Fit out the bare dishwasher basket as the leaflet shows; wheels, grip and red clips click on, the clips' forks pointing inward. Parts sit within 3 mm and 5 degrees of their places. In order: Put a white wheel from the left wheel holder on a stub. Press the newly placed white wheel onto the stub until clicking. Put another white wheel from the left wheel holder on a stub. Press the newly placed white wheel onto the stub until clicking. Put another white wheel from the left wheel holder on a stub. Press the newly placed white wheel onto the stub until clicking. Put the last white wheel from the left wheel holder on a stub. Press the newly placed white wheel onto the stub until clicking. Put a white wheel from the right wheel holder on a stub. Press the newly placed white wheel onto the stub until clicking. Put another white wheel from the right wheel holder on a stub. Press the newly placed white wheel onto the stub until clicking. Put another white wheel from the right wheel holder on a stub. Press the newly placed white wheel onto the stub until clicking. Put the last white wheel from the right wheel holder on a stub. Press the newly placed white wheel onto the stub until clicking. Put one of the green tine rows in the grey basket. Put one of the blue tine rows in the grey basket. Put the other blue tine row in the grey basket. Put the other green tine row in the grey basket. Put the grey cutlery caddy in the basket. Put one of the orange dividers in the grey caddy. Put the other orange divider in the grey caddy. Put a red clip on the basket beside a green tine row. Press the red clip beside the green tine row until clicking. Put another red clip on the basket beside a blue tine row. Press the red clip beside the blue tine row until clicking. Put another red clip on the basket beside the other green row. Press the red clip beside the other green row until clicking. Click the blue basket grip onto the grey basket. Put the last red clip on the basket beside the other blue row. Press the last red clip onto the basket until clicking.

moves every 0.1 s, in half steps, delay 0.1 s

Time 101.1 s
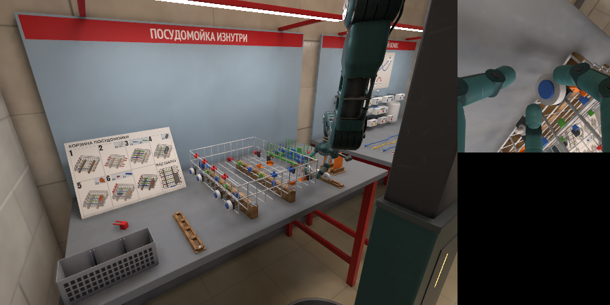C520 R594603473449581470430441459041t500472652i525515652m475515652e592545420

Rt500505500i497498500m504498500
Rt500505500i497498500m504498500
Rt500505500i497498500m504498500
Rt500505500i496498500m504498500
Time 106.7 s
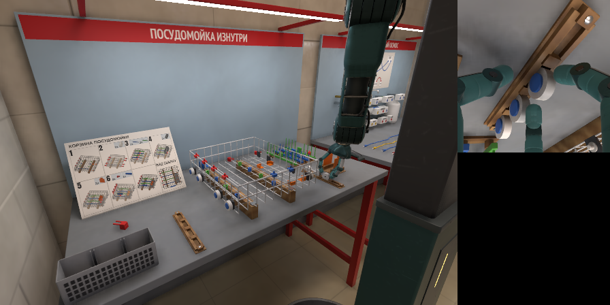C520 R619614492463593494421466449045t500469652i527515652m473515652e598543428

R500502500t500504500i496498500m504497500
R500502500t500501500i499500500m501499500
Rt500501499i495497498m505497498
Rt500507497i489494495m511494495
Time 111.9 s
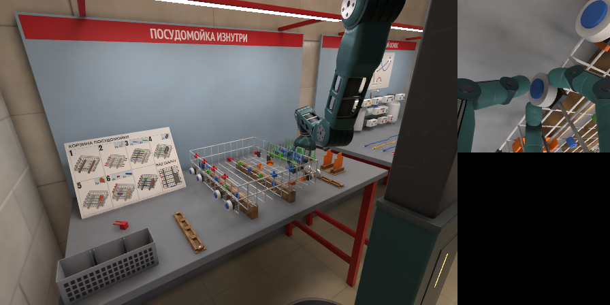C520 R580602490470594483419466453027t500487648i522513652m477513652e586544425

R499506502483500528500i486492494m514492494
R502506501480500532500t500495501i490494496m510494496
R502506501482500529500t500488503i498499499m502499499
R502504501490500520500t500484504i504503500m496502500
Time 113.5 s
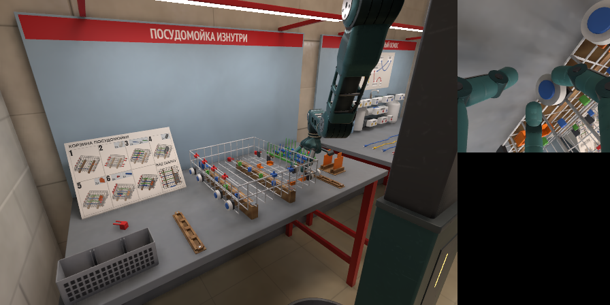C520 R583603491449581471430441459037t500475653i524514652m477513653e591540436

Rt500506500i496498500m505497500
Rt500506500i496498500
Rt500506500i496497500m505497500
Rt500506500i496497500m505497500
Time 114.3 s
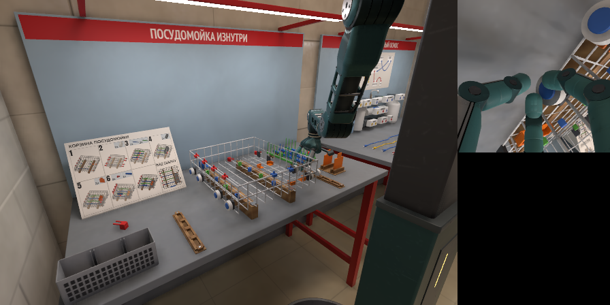C520 R583603491449581471430441459012t500489653i515509653m488507653e591540436

Rt500506500i495497500m505497500
Rt500505500i495497500m505497500
Ri495497500m505497500
Rt500502499i495497500m505497499
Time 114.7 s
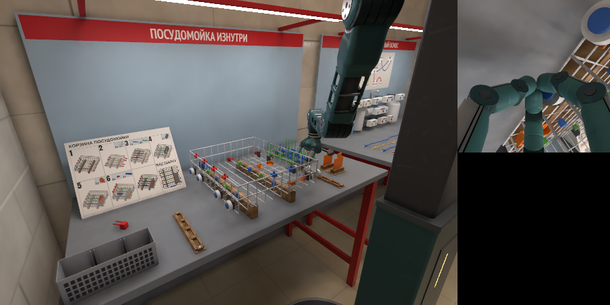C520 R583603491449581471430441459002t500494654i510506653m491505654e591540436

R497500498i495497500
R488500493t500503498i497499498m505497497
R481500488t500506497i495497496m507496496
R477500484m507496496
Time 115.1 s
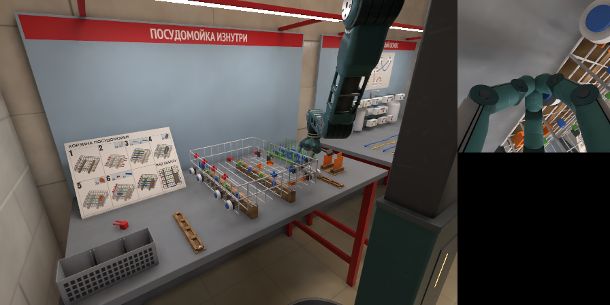C520 R582603491449581471430442459000t500493653i507504652m493504653e591541435

R470502479
R463502476
R461504475t500505497
R461504475m505497497
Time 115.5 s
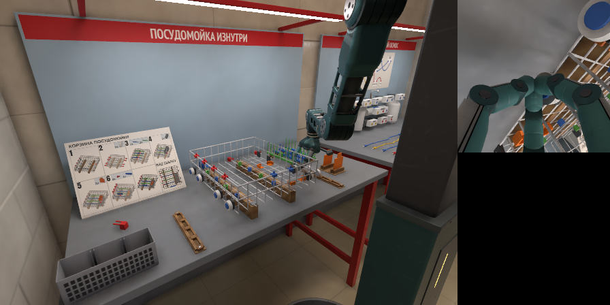C520 R581603491450582472429443459000t500493653i507504651m494503653e590542433

R472504481
R492504494i497498499
R506500502t500503498i498499499m503498498
R515494507t500495499i504502500m496502499
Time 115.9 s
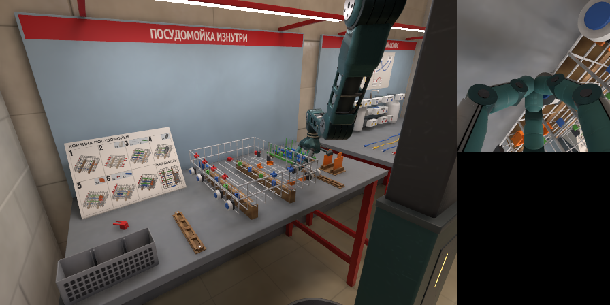C520 R581603491449581471430441459000t500493653i507504652m494504653e590541435

R517492508t500487500i510506501m489506500
R515496507t500485500i511506501m487507500
R510498503
hold
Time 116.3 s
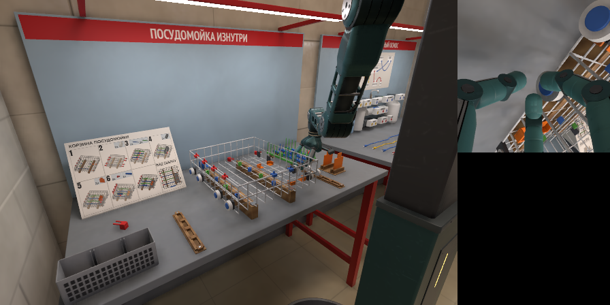C520 R584602492449581470430441459025t500479653i517510653m482510652e592540437

Rt500499500m498501500
R496500499
R497498500
R502482501m501500500
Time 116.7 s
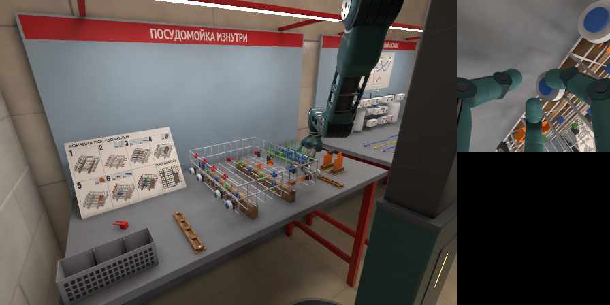C520 R584602492449581471430441459028t500478653i519511653m480511653e592540437

R505466504501500498500t500498500i502501500m498501500
R523466510508500493500t500492500i507504500m493504500
R545476517516500490500t500491500i509505500m492505500
R567496524520502488500
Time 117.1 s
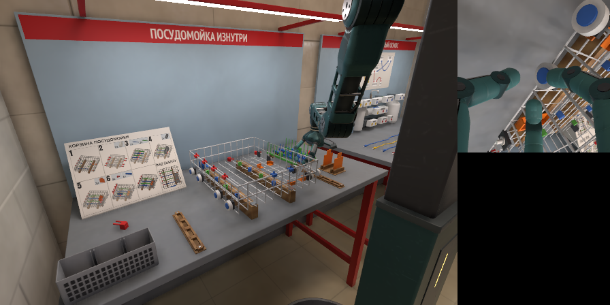C520 R589596494453584475428447456040t500471653i524514653m476514653e592540436

R578516530521502486500
R581528530520500488500
R579532529518500486500t500499500
R567530524516502490500
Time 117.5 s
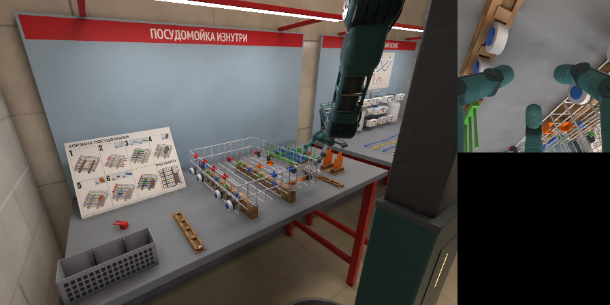C520 R606600501460591488423460450047t500468653i528516653m472516653e596540435

R549524518512502491500
R528512509
R510504503504500498500
hold
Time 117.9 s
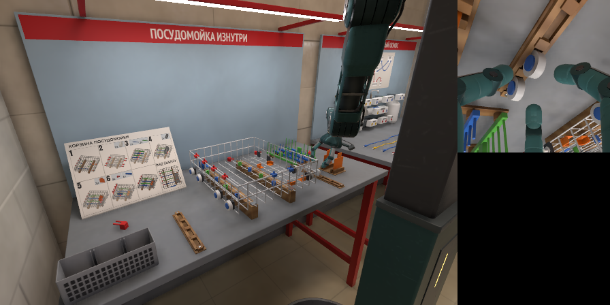C520 R613604503464593493422466448048t500468653i528516653m472516653e598540436

R498500499501500498500
hold
hold
R497528500500502500500
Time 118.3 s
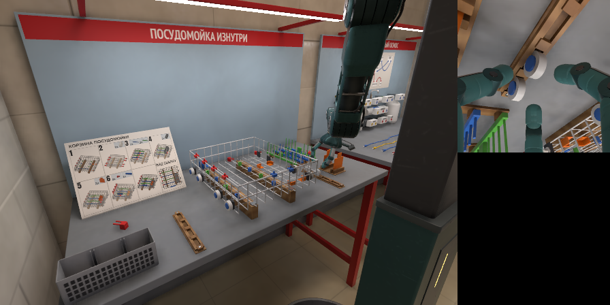C520 R613604503464593494421466448048t500468653i528516653m472516653e598540435

R497552500
R498554499
R500540500t500503500i497498500m503498500
R500524500t500506500i495497500m505497500
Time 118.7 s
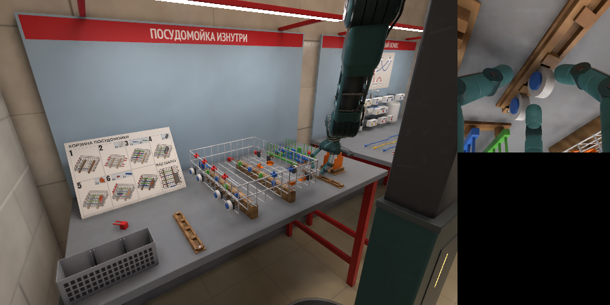C520 R612614503464593494421466449047t500468653i528516653m473516653e598539437

R500510500
Rt500506500i495497500m505497500
Rt500506500i494497500m505497500
Rt500502499i496498498m503498499
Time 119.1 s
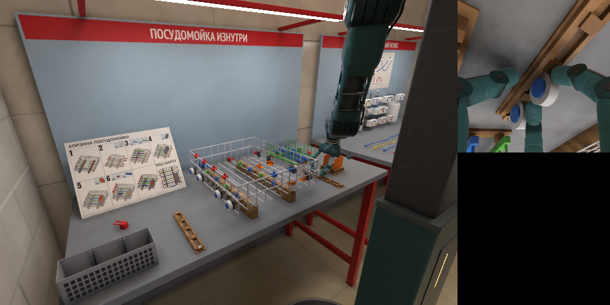C520 R612614503464593494421466449036t500476653i525514653m477513653e598539437

Rt500504498i491495496m508496496
R499504502t500508496i485491493m513492493
Rt500510496i482490492m517490492
Rt500508496m516491492
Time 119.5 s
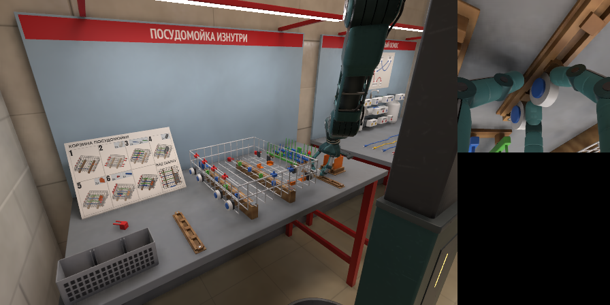C520 R612615503464593494421466449029t500484649i523514652m478513652e598539437

Rt500503498
R500496500
R500490500
R500480500
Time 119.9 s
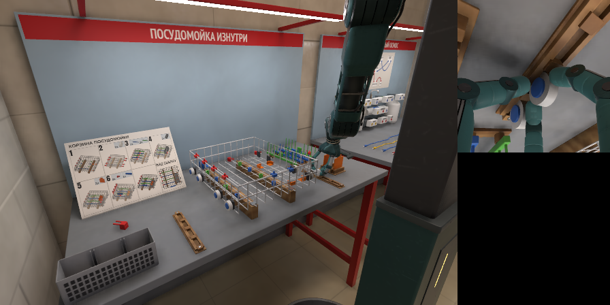C520 R612614503464593494421466449027t500487647i523513652m479512652e598539437

R500472500
R500468500
R500470500
R500482500
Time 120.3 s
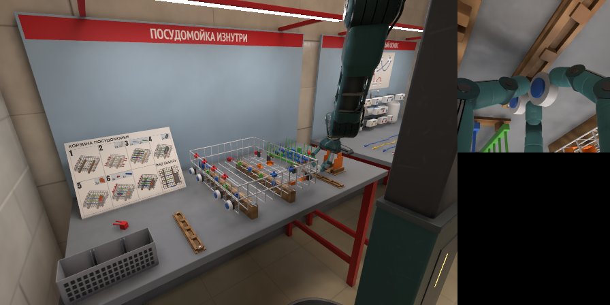C520 R612608503464593494421467449027t500487647i523513652m479512652e598540436

hold
hold
hold
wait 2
R468486505502500501500
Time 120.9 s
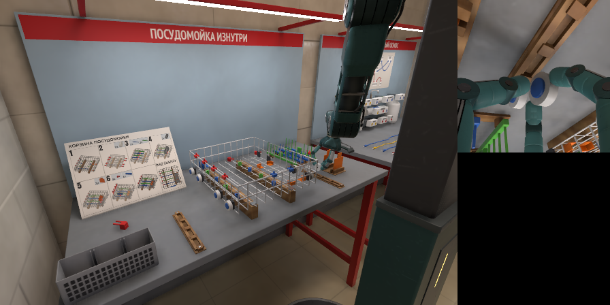C520 R612607503464593494421466449027t500487647i523513652m479512652e598540436

R435474512503500502500
R411468517504498501500
R404470519504498501500
R402472522505498504500
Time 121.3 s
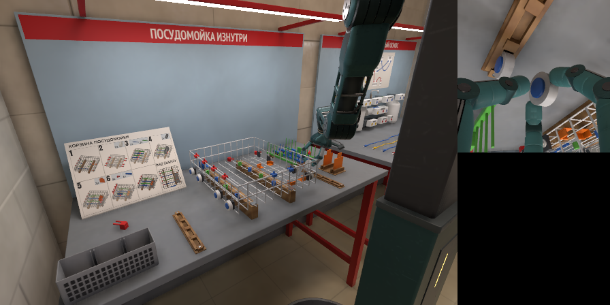C520 R596601507464593497422467447027t500487647i523513652m479512652e592541434

R404476529506498505500
R405482537506498505500
R407490544506498505500
R414504555506498505500
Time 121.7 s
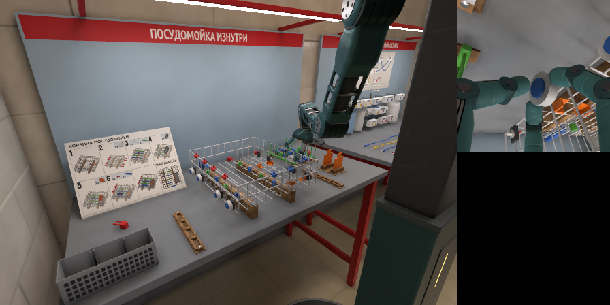C520 R576597514461592500423468445027t500487647i523513652m479512652e586540438

R425516563506498505500
R440522560505498504500
R456522550503498505500
R478514528
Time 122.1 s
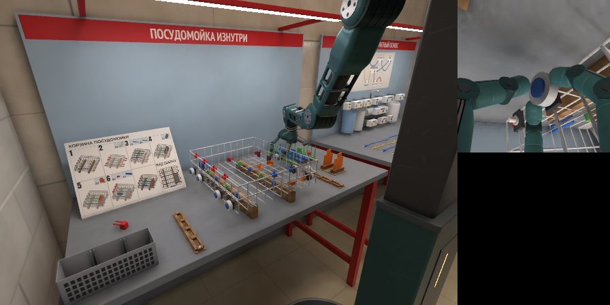C520 R562602526458591502425467442027t500487647i523513652m479512652e581533450

hold
hold
hold
R500500500
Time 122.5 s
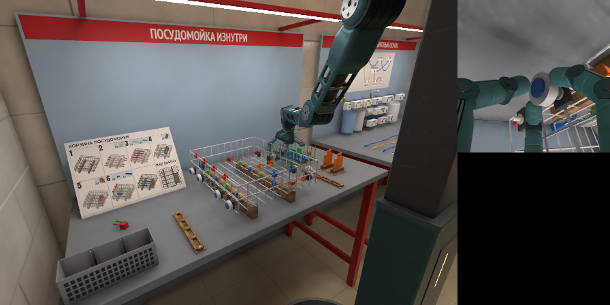C520 R562602527457590503425467442027t500487647i523513652m479512652e581532451

hold
hold
hold
hold
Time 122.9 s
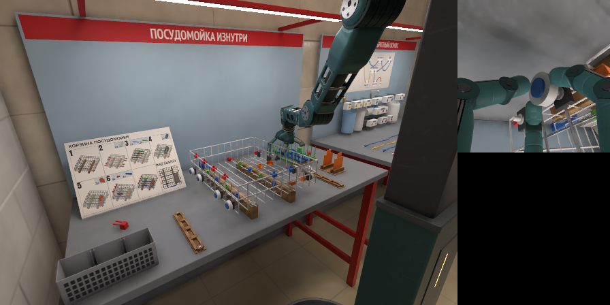C520 R562602528457590503425467442027t500487647i523513652m479512652e581532451

R497500498
R495500496
R492500497
R494500498
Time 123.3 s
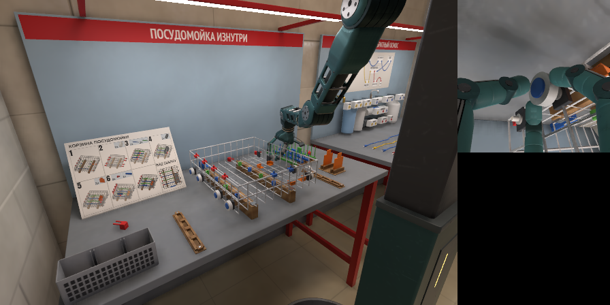C520 R561602527457590503425467442027t500487647i523513652m479512652e581532451

R494500498
R494500495
R494500495
R494500495
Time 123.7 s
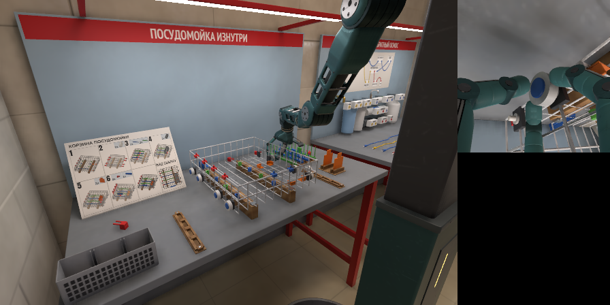C520 R559602526457590503425467442027t500487647i523513652m479512652e580533450

hold
hold
hold
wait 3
R497502500492496514500i484491493m515491493
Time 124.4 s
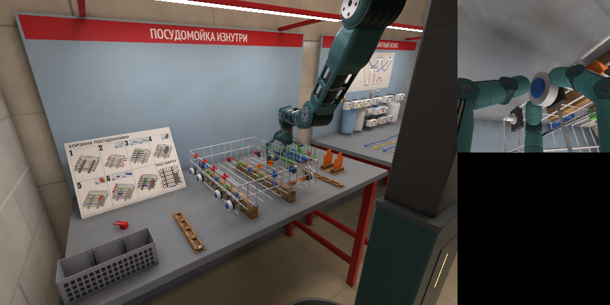C520 R559602526457590503425467442027t500487647i523513652m479512652e580533450

R497506500485492526500t500499501m514492493
R500506503481490531500t500495502i489494495m510494495
R500504503483492528500t500488504i497498499m501499499
R502502501489496517500t500484504i503502500m495503500
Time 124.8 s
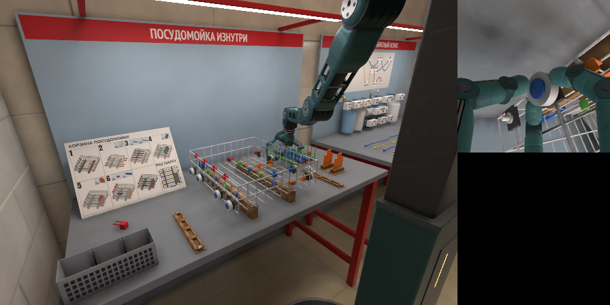C520 R558603526443581491436449443029t500484649i523513652m478513652e584526459

R502500501t500487503i504502500m495503501
R508500503i504502500m495503501
R517500508m497502501
R520500510i501500500m499501500
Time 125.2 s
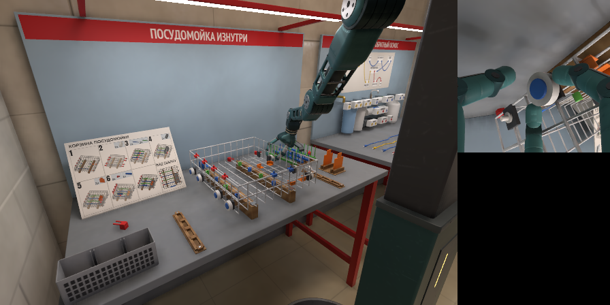C520 R559603526439578488439444444046t500469652i527516652m473516653e586523463

R514500508
R506500505
R502500501
hold
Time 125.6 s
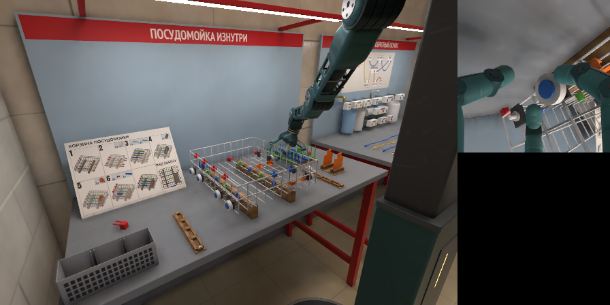C520 R562603528439578488439444444047t500469652i528516652m472516652e586522464

Rt500502500i498499500m502499500
Rt500504500i496498500m504498500
Rt500504500
Rt500504500i496498500m504498500
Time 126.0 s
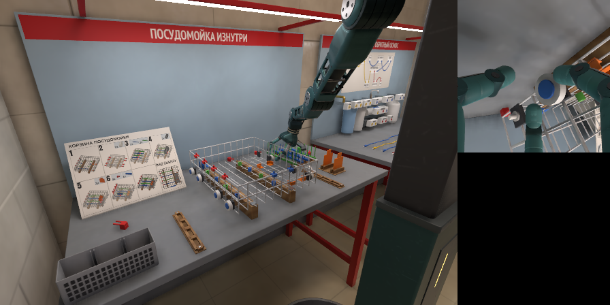C520 R562603528439578488439444444042t500472652i525515652m475515652e586522464

Rt500504500i496498500m504498500
Rt500504500i496498500m504498500
Rt500504500i496498500m504498500
Rt500504500i496498500m504498500
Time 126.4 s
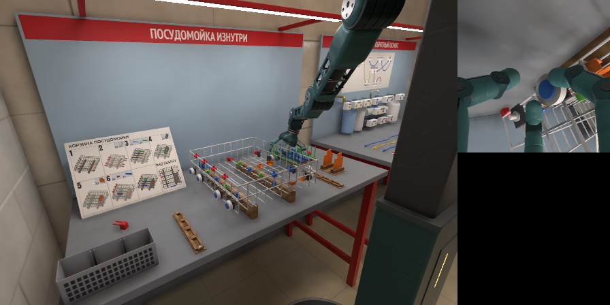C520 R562603528439578488439444444032t500476652i521512652m479512652e586522464

Rt500504500i496498500m504498500
Rt500504500i496498500m504497500
Rt500504500i496498500m504497500
Rt500504500i496498500m504497500
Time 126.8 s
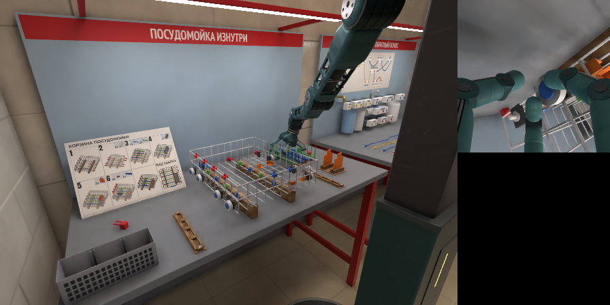C520 R562603528439578488439444444022t500481652i517510652m483510653e586522464

Rt500504500i496498500m505497500
Rt500504500i496497500m505497500
Rt500504500i496497500m505497500
Rt500504500i495497500m505497500
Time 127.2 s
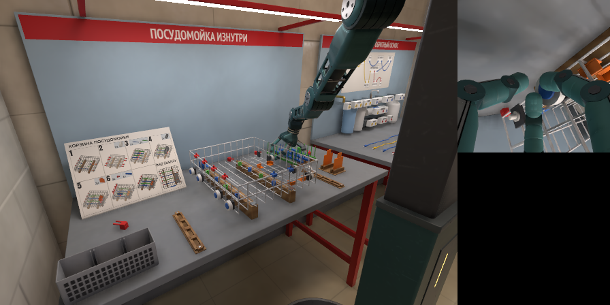C520 R562603528439578488439444444011t500486652i513507653m488507653e586522464

Rt500504500i495497500m505497500
Rt500504500i495497500m505497500
Rt500504500i495497499m504497499
Rt500505500i496497499
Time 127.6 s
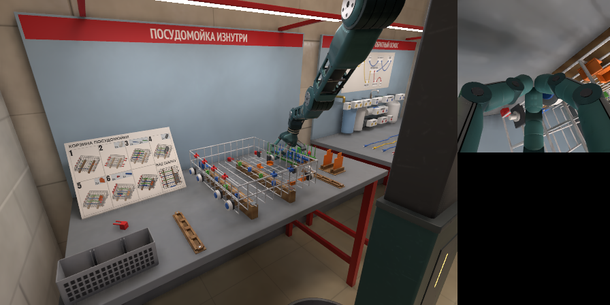C520 R562603528439578488439444444001t500491652i508505653m493504653e586522464

R498500499t500502499i497498498m504498498
R491500495t500504498i494496497m507496497
R483500489i493496496m508496496
R475500486i493496497
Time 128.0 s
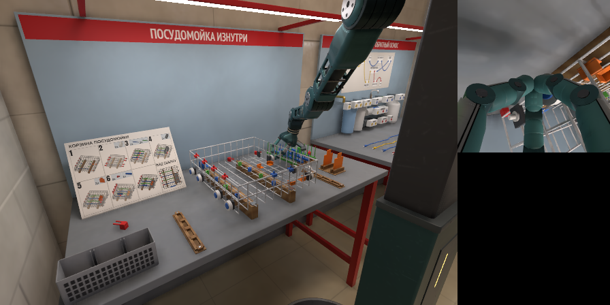C520 R561603527439578488439444444000t500492653i507504653m494504653e586523463

R469502481t500504498
R461502475
R454502472
R452502470498498503500i495497497m506497497
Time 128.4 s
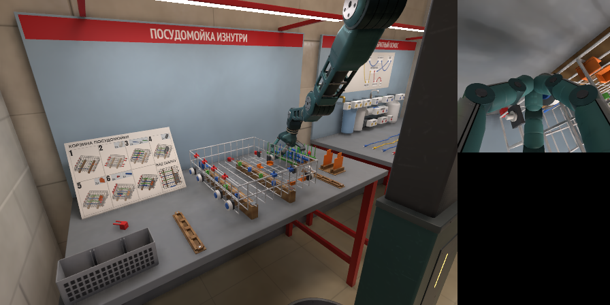C520 R560603527440579490438446444000t500492653i506504653m494503653e585527459

R457502474
R478502486m505497497
R498502499t500503498i496498497
R509496505499498502500t500499499i500500498m500500498
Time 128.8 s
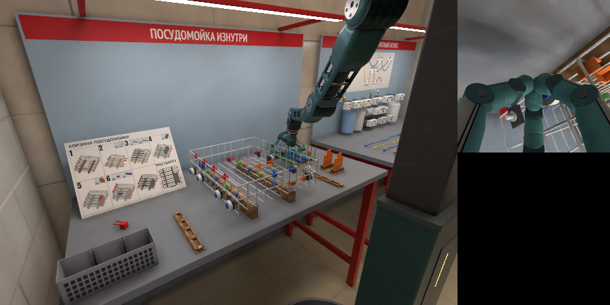C520 R560603527439578489439444444000t500492653i507504653m494503653e585525461

R514490508t500492499i508505499m491505499
R515492510t500487500i513507500m486508500
R517498508
R512500504
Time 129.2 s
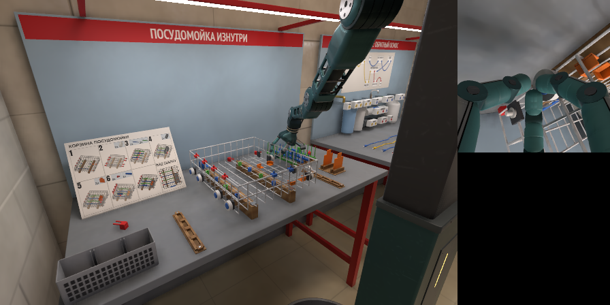C520 R562602528439578488440444443018t500482652i515508652m486508652e587522464

R503500500500502500500
Ri501500500
R494500498
hold
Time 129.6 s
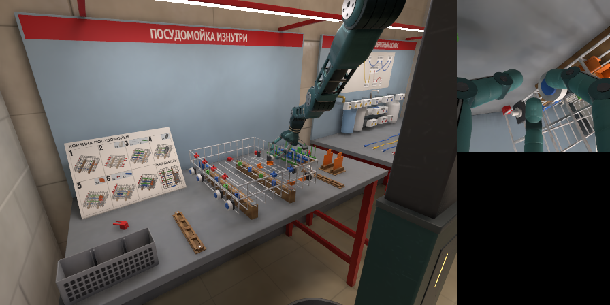C520 R563602528439578488439444444028t500478652i520511652m480511653e587522464

R500500500500498500500i499500500m501500500
R500500500
Rt500501500
R498494499t500497500i502501500m498501500
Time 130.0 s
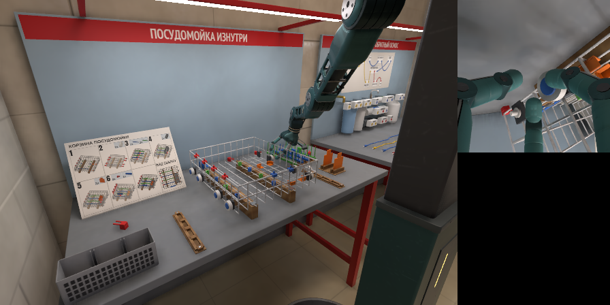C520 R563602528439578488439444443028t500478652i519511652m481511653e587522464

R498476499t500491500i507504500m493504500
R508456493498500499500t500490500i509505500m491505500
R532446472495500491500i507504500
R559448447492502484500
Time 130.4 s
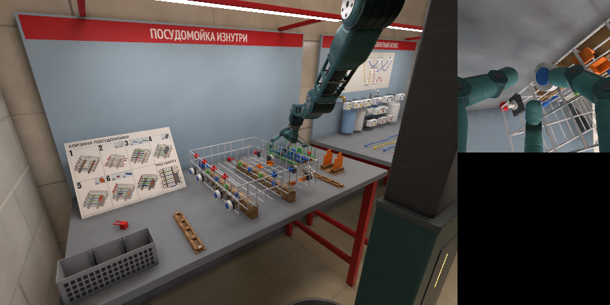C520 R564596527440579488439445444043t500470652i525515652m475515653e587527459

R574464431491502483500
R581480426490500484500
R586492425490500484500
R589498428491500483500
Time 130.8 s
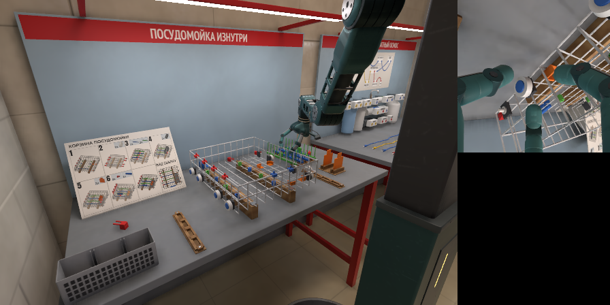C520 R580589513450585484431450448048t500468652i528516652m472516653e591535446

R589502428492502484500
R587504428491502485500
R588504426491500485500
R588504426491500485500
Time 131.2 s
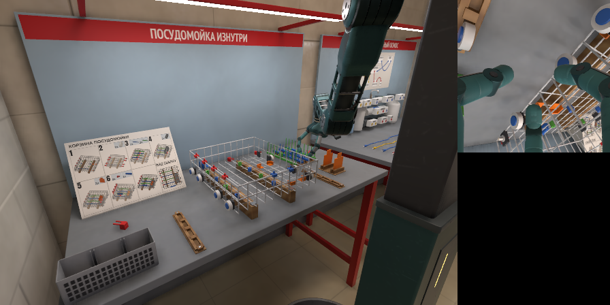C520 R599589498460589479425455452048t500468652i528516652m472516653e595540436

R588506426492502484500
R587506428494502485500
R585506430493500487500
R585506430491500485500
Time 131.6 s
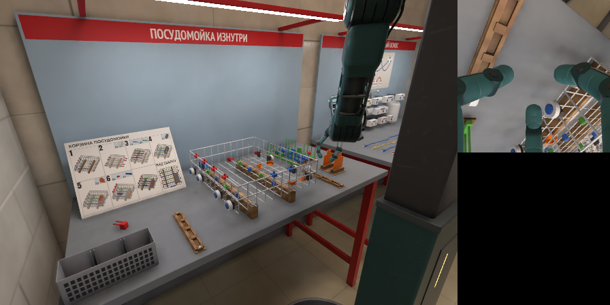C520 R617590482469592476420461454048t500468652i528516652m472516653e597543427

R574504438493502487500
R559502450494502488500
R533502470
hold
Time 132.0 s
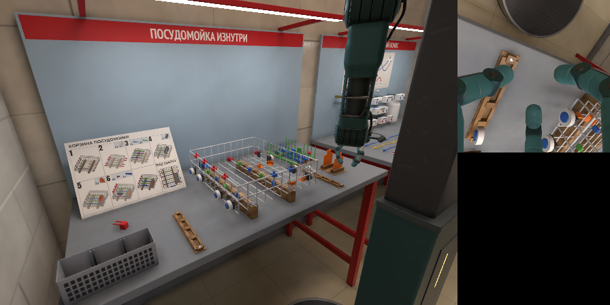C520 R632591470476593472416466457048t500468652i528516652m472516653e598544423

R500500500
hold
B501500500
B507500500
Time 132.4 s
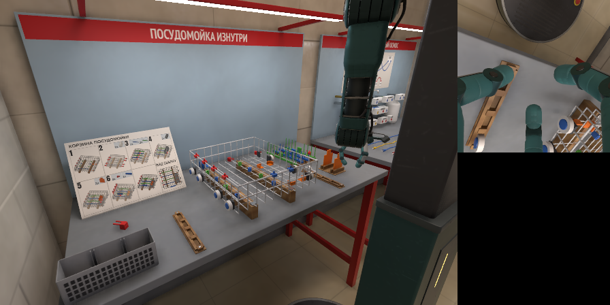C520 R633591469477593471416466457048t500468652i528516652m472516653e598544423

B520500500
B535500500
B547500500
B556500499
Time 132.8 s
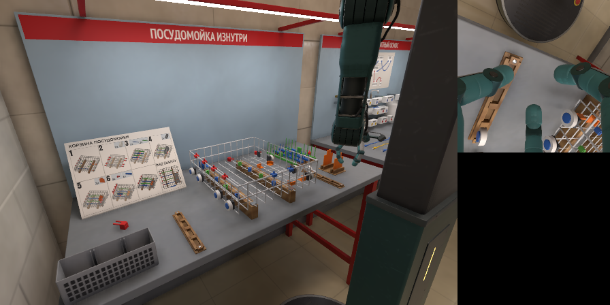C520 R628591477476593472417466457048t500468652i528516652m472516653e592544434

B562500499
B564500499
B560500500
B554500500
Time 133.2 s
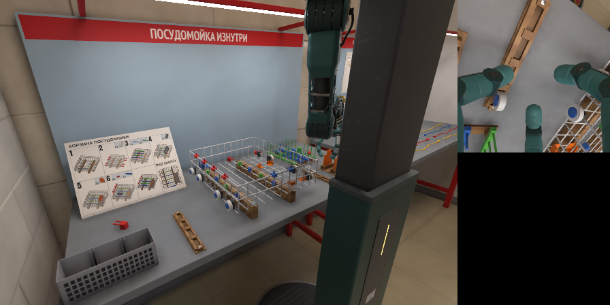C520 R614591501477593471416466457048t500468652i528516652m472516653e579544456

B544500500
B532500500
B517500500
hold
